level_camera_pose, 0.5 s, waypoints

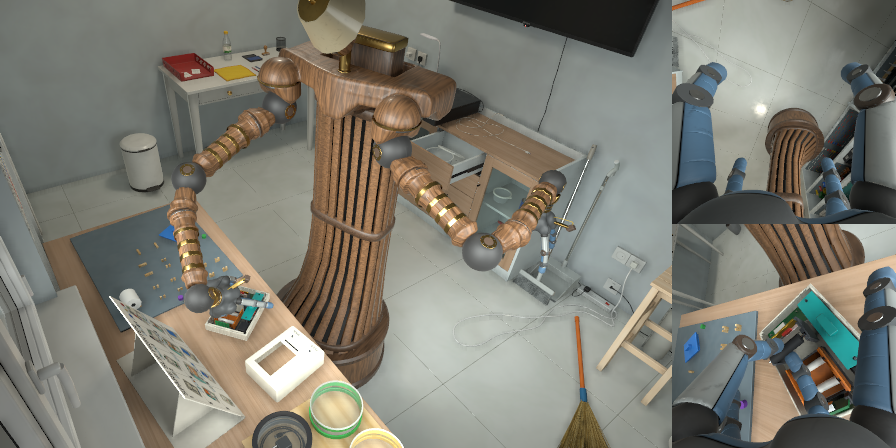R -280 1201 1107, 16 70 70, -19 72 -67, 11, tips 0 -14 179, 135 0 167, 0 16 179, -126 0 172. L 749 1068 1276, 0 100 0, 23 0 -97, 195, tips 0 110 179, 110 0 179, 0 -110 179, -110 0 179. Base. Camera 1279, 4 62 79, 100 -6 0
R430800527516570570481572433011t500500500i500500500m500500500r500500500 L687767569500600500523500403195t500500500i500500500m500500500r500500500 B500500500

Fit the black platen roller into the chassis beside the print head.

R430801527516570570481571432000t500504498i501500500m500493496 B501500500
